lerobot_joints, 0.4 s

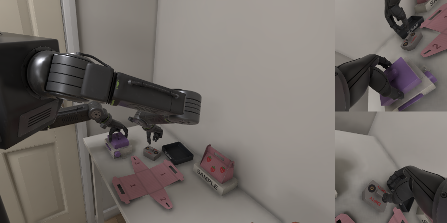R joints 62 57 -100 105 23 -60 96, 500 -284 88, 0 0 -100, 94 -35 0, 25, tips 13 20 104, 20 58 105, 5 58 105, -8 34 56, -18 33 50. L joints 25 1 -51 82 12 -60 13, 479 -107 70, 3 -2 -100, -76 64 -3, 69, tips 12 2 104, 20 -79 106, 5 -79 105, -9 -36 47, -19 -35 43. Torso joints 891. Base. Camera -305 -516 639, 89 19 -42, 25 -96 9
{"right_j1.pos": 62.5, "right_j2.pos": 57.3, "right_j3.pos": -100.0, "right_j4.pos": 104.5, "right_j5.pos": 22.8, "right_j6.pos": -59.9, "right_j7.pos": 96.1, "right_grip.pos": 31, "right_thumb_x.pos": 12.7, "right_thumb_y.pos": 20.3, "right_thumb_z.pos": 104.4, "right_index_x.pos": 20.0, "right_index_y.pos": 58.4, "right_index_z.pos": 105.4, "right_middle_x.pos": 5.4, "right_middle_y.pos": 58.3, "right_middle_z.pos": 105.4, "right_ring_x.pos": -8.3, "right_ring_y.pos": 33.6, "right_ring_z.pos": 55.5, "right_little_x.pos": -17.6, "right_little_y.pos": 33.0, "right_little_z.pos": 49.9, "left_j1.pos": 25.3, "left_j2.pos": 0.8, "left_j3.pos": -51.4, "left_j4.pos": 82.5, "left_j5.pos": 12.1, "left_j6.pos": -59.6, "left_j7.pos": 12.8, "left_grip.pos": 85, "left_thumb_x.pos": 12.3, "left_thumb_y.pos": 2.2, "left_thumb_z.pos": 104.2, "left_index_x.pos": 20.2, "left_index_y.pos": -79.1, "left_index_z.pos": 105.6, "left_middle_x.pos": 4.7, "left_middle_y.pos": -79.4, "left_middle_z.pos": 105.4, "left_ring_x.pos": -8.9, "left_ring_y.pos": -35.6, "left_ring_z.pos": 47.1, "left_little_x.pos": -18.5, "left_little_y.pos": -35.4, "left_little_z.pos": 42.8, "t1.pos": 891.3, "forward.pos": 0.0, "left.pos": 0.0, "turn_left.pos": 0.0}

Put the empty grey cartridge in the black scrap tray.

{"right_j1.pos": 62.5, "right_j2.pos": 57.5, "right_j3.pos": -100.0, "right_j4.pos": 104.9, "right_j5.pos": 22.7, "right_j6.pos": -60.0, "right_j7.pos": 96.2, "right_grip.pos": 31, "right_thumb_x.pos": 12.8, "right_thumb_y.pos": 20.4, "right_thumb_z.pos": 104.4, "right_index_x.pos": 19.7, "right_index_y.pos": 57.5, "right_index_z.pos": 105.4, "right_middle_x.pos": 5.3, "right_middle_y.pos": 57.5, "right_middle_z.pos": 105.4, "right_ring_x.pos": -8.3, "right_ring_y.pos": 33.6, "right_ring_z.pos": 55.7, "right_little_x.pos": -17.4, "right_little_y.pos": 33.0, "right_little_z.pos": 50.1, "left_j1.pos": 25.3, "left_j2.pos": 0.9, "left_j3.pos": -51.4, "left_j4.pos": 83.3, "left_j5.pos": 12.1, "left_j6.pos": -60.4, "left_j7.pos": 12.9, "left_grip.pos": 67, "left_thumb_x.pos": 14.8, "left_thumb_y.pos": -41.7, "left_thumb_z.pos": 98.3, "left_index_x.pos": 19.3, "left_index_y.pos": -57.5, "left_index_z.pos": 105.2, "left_middle_x.pos": 4.0, "left_middle_y.pos": -58.9, "left_middle_z.pos": 102.3, "left_ring_x.pos": -8.6, "left_ring_y.pos": -35.4, "left_ring_z.pos": 46.9, "left_little_x.pos": -18.2, "left_little_y.pos": -35.4, "left_little_z.pos": 42.8, "t1.pos": 891.3, "forward.pos": 0.0, "left.pos": 0.0, "turn_left.pos": 0.0}
